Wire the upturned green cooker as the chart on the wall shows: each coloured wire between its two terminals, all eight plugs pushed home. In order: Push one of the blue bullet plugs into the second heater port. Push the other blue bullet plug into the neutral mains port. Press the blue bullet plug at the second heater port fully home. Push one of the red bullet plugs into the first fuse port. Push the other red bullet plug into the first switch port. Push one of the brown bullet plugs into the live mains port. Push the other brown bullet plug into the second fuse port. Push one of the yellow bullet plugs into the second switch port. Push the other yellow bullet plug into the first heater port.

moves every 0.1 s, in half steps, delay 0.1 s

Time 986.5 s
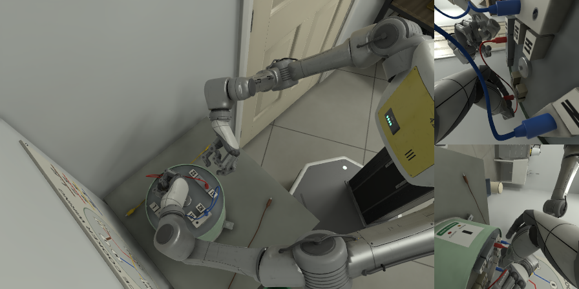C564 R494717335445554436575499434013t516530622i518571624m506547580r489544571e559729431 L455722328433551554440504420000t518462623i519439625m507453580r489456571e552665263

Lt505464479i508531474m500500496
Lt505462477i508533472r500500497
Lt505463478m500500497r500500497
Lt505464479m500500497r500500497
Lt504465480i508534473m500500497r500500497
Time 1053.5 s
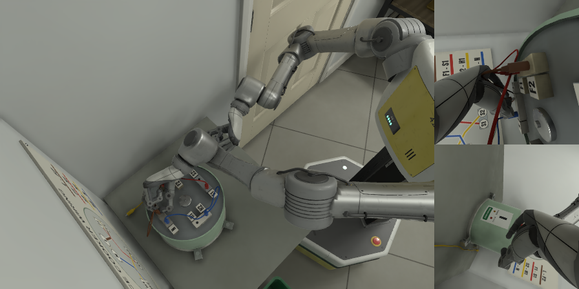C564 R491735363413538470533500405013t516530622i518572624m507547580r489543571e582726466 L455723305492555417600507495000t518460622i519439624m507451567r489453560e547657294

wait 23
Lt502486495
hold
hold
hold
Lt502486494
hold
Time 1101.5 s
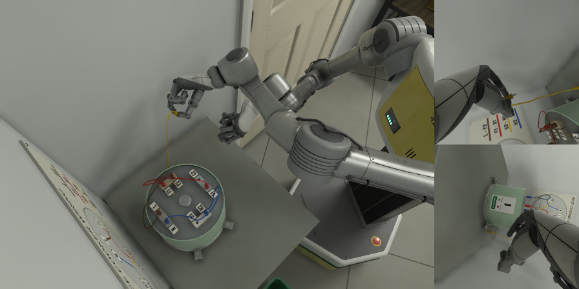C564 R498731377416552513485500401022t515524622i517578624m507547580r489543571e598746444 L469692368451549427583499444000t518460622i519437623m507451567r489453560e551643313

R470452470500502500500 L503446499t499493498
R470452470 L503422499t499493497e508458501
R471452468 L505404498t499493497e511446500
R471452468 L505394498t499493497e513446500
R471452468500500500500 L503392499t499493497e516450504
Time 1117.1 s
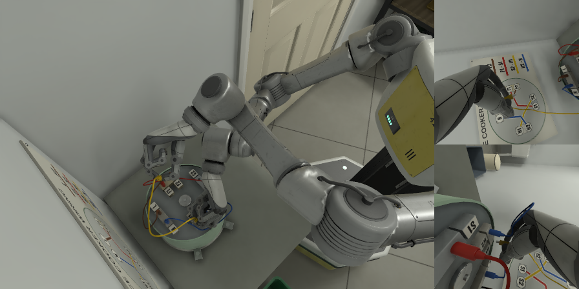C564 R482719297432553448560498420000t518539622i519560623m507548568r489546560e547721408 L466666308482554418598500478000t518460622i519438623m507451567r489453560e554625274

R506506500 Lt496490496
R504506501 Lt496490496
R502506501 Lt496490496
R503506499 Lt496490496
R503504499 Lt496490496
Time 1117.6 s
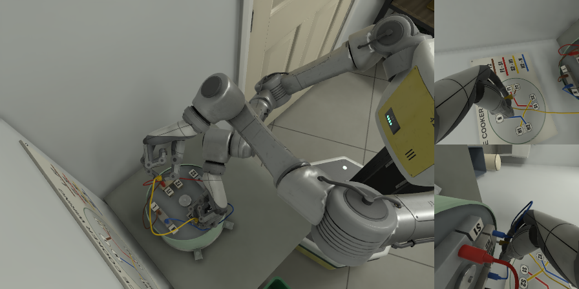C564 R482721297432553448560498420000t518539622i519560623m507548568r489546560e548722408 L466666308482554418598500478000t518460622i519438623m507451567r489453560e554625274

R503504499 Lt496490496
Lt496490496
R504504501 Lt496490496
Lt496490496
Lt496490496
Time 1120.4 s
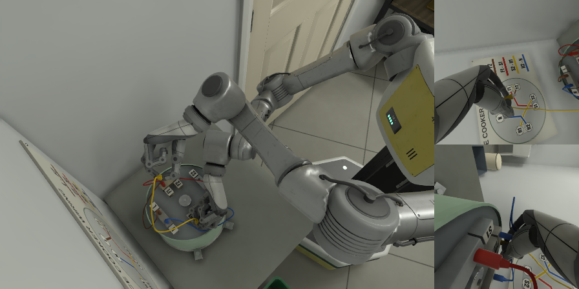C564 R482724297432552448560498420000t518540622i519560623m507548567r489546561e548723409 L466666308482554418598499478000t518460622i519438623m507451567r489453560e554626274

Rt505536477 Lt496490496
Rt505536477 Lt496490496
Rt505536477 Lt496490496
Rt505536477 Lt496490496
R503498497t505536477 Lt496490496
R503496497t505536477 Lt496490496
R503494497500500500500t505536477 Lt496490496
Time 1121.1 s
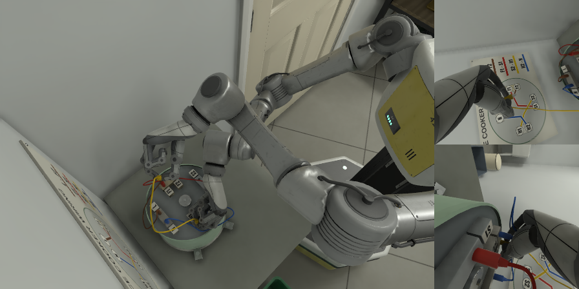C564 R482724297432552448560498420000t518541622i519560623m507548567r489546561e548723409 L466665308482554418598500478000t518460622i519438623m507451567r489453560e554625274

Rt505536477 Lt496490496
Rt505536477 Lt496490496i502510495
Rt505536477 Lt496490496
Rt505536477 Lt496490496
Rt504532481i507470478m500500501r500500501 Lt496490496
Rt501515492i503486491m500499506r500498505 Lt496490496
Rt499496499i499505499m500501508r500498508 Lt496490496
Rt498490500i498511501m500499511r500500507 Lt496490496
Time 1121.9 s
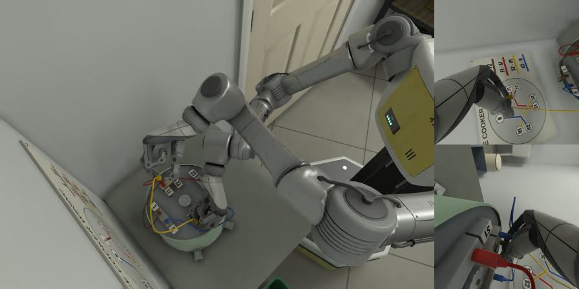C564 R482724297432552448560498420000t518540622i519560623m507548571r489545564e548722409 L466665308482554418598500478000t518460622i519438623m507451567r489453560e554625274

Rt498489500i498513501m500499508r500499506 Lt496490496
Rm500499506 Lt496490496
Rt500497500i500502500m500500504 Lt496490496
Rt500501500 Lt496490496
Lt496490496
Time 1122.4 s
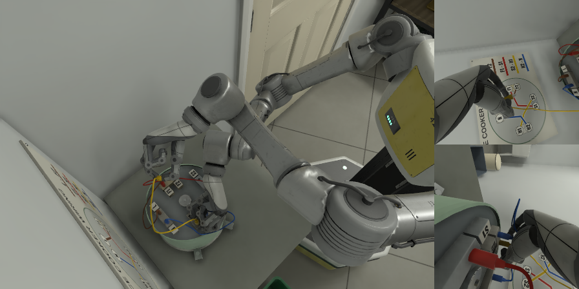C564 R482723297432552448560498420014t516529622i518572623m507547582r489543571e548722409 L466666308482554418598500478000t518460622i519438623m507451567r489453560e554625274

Lt496490496
R506488502500502500500 Lt496490496
R513472505500504500500 Lt496490496
R527452508501508503500m500500499 Lt496490496
R543438509501510503500m500500498 Lt496490496
R562442505499512502500 Lt496490496
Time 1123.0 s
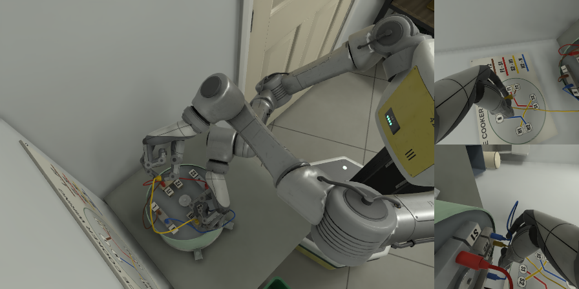C564 R486716298430552451556498417013t516530622i518572623m507547582r489543571e549723409 L466666308482554418598499478000t518460622i519438623m507451567r489453560e554625274

R577458500499512502500e528532480 Lt496490496
R585480495501514503500 Lt496490496
R590498488501514503500 Lt496490496
R591510484499512502500 L507510505497500501500t496490496
R587520483499512502500e539532486 L516530514493502502500t496490496
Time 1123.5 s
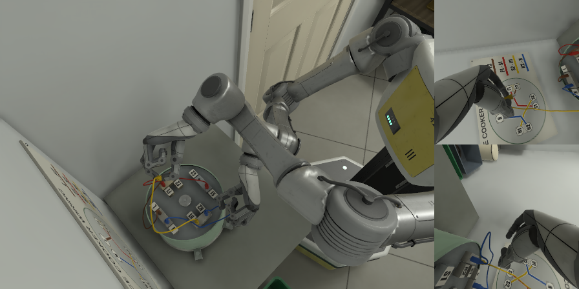C564 R509710297423550461545499411013t516530622i518571623m507547580r489543571e560734403 L467666309482553417598500478000t518460622i519438623m507451567r489453560e554626275

R585526484501514503500e524518498 L526552528488504504500t496490496
R585528482501512503500e511508504 L535570545483504507500t496490496
R576524483499510502500e507506498 L543580552480504508500t496490496
R566516488500510500500e501502496 L545582552480504508500t496490496
R550508491500506500500e493494495 L542582549481504506500t496490496
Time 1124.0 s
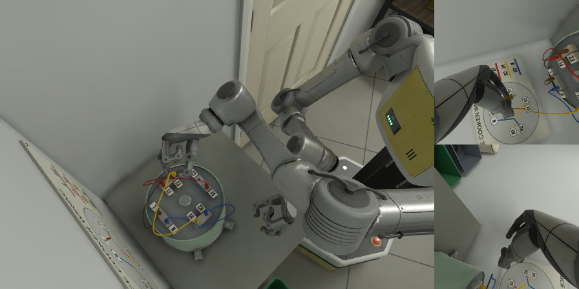C564 R530716294418549470534500406012t516530622i518571623m507547580r489543571e564737402 L475685320476539411597502474000t518460622i519438623m507451567r489453560e550635283

R534500493500504500500e488492498 L539586546481504506500t496490496
R518498498e492494499 L534592540478504507500t496490496
Re496496501 L527596531478504507500t496490496
R502500501 L520590522483504507500t496490496
R503500499 L512578513485504505500t496490496
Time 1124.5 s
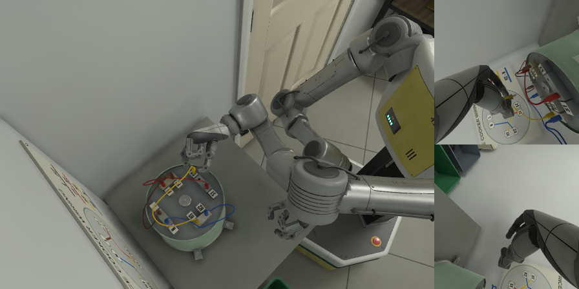C564 R535717293418549472532500405012t516530622i518571623m507547580r489543571e563736402 L483707329471521407596502471000t518460622i519438623m507451567r489453560e548652298

L507556505488502504500t496490496
L504536499493502502500t496490496
L503518499497502501500t496490496
Lt496490496
L503500499t496490496
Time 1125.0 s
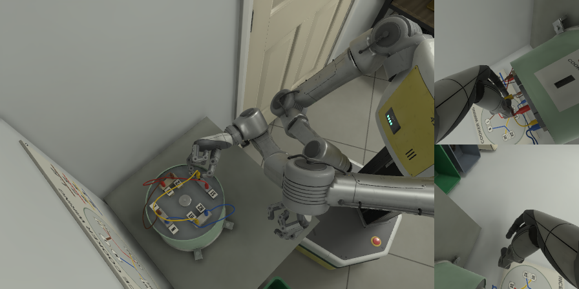C564 R535717293418549472532500405012t516530622i518571623m507547580r489543571e563736401 L483719330469513406595503469000t518460622i519438623m507451567r489453560e548661302

Lt496491496e501494504
Lt496491496
Lt496490496
Lt496490497
Lt496490497
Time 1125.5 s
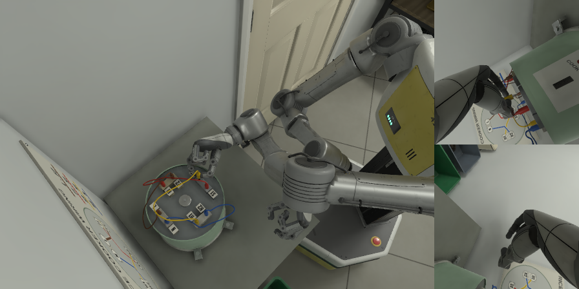C564 R535717293418549472532500405012t516530622i518571623m507547580r489543571e563736401 L484719330468513406595503468000t518460622i519438623m507451567r489453560e548659303

Lt496490496
L501498496t496490496
Lt496490496
Lt496490496
Lt496490496
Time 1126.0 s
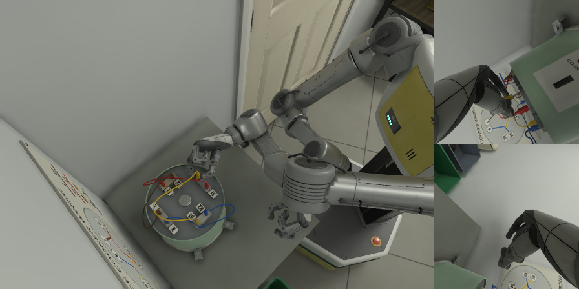C564 R535717293418549472532500405012t516530622i518571623m507547580r489543571e563736402 L483719330468513406595503469000t518460622i519438623m507451567r489453560e548659302

Lt496490496
Lt496490496
L502502501t496490496
L502508501t496490497
L502508501t496490497
L502506501t496490496
L503506499t496490496
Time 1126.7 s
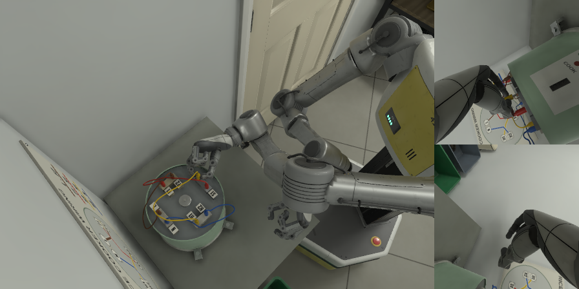C564 R535717293418549472532500405012t516530622i518571623m507547580r489543571e563736401 L483721330469513406595503469000t518460622i519438623m507451567r489453560e548661303

L503506499t496490496
L503504499t496490496
L502502501t496490496
L502502501t496490496
L503502499t496490496
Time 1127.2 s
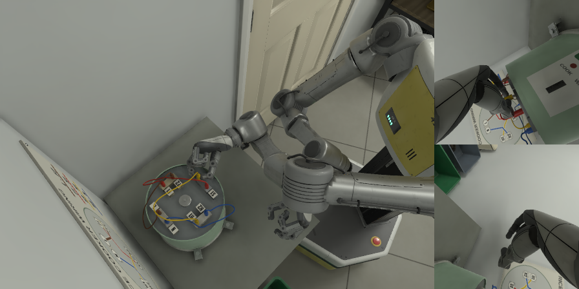C564 R535717293418549472532500405012t516530622i518571623m507547580r489543571e563736401 L483722330469513406595503469000t518460622i519439623m507451567r489453560e548662303

Lt496490497
Lt496490497
Lt496490496
Lt496490496
L501502498t496487495i502511494
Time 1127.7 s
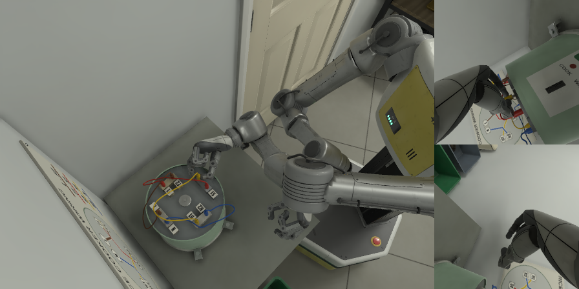C564 R535717293418549472532500405012t516530622i518571623m507547580r489543571e563736402 L483722330468513406595503469000t518460622i519439623m507451567r489453560e548662303

Lt497484493i503515492
L503504499t497483493
L503506497t497483493
L503506497t497484493
L503506497t497484494
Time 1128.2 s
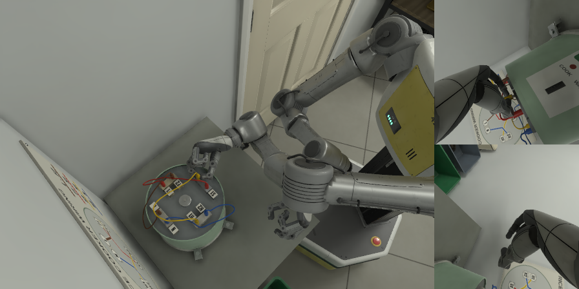C564 R535717293418549472532500405012t516530622i518571623m507547580r489543571e563736402 L483722330468513406595503469000t518459622i521439623m507451567r489453560e548663303

L503508497t497484494
Lt497484494
Lt497484493
Lt497484493
Lt497484493
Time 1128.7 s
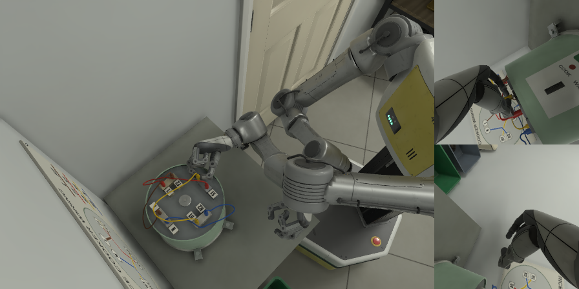C564 R535717293418549472532500405012t516530622i518571623m507547580r489543571e563736402 L483723330468513406595503469000t518459622i521439623m507451567r489453560e548663303

L503504497t497484493
L503502497t497484493
L503500497t497485493
Lt498485493
L503500499t498485494
Lt498485494
Lt498484494
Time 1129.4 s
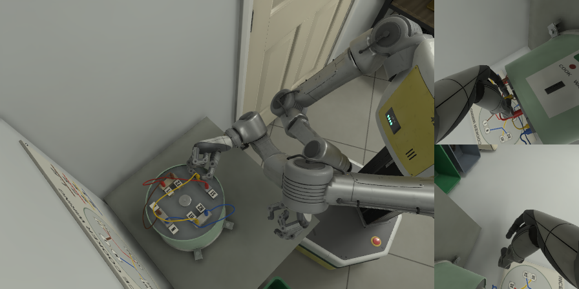C564 R535717293418549472532500405012t516530622i518571623m507547580r489543571e563736401 L483722330469513406595503469000t518459622i521439623m507451567r489453560e548663303

L503500497t498489496i500511495
Lt500497499i500503499
Lt500501500i501500500
Li501499500
Lt500500499
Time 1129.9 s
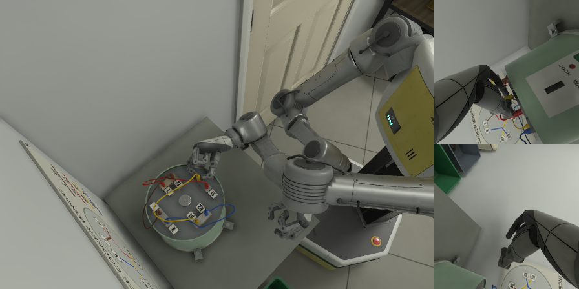C564 R535717293418549472532500405012t516530622i518571623m507547580r489543571e563736401 L483722330468513406595503469000t518461622i521437624m507451567r489453560e548663303

Lt500501499i500499499
Lt499503499i500497499
Lt499507500i499493500m500501504r500502504
Li498494500m500502507r500503507
Li498497501m500501509r500503507
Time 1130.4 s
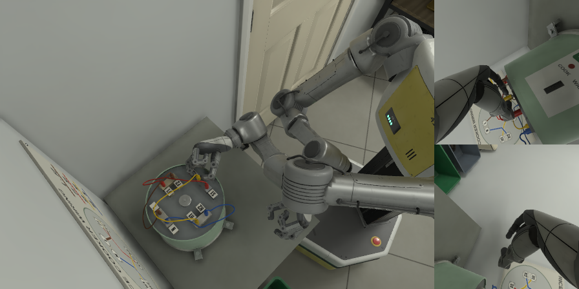C564 R535717293418549472532500405012t516530622i518571623m507547580r489543571e563736401 L483723330469513406595503469010t517467622i519430623m507453573r489456565e548663303

Lm499500507r500501506
Lm499500505r500500504
Lm500500503r500500503
L501498496m500500502
hold
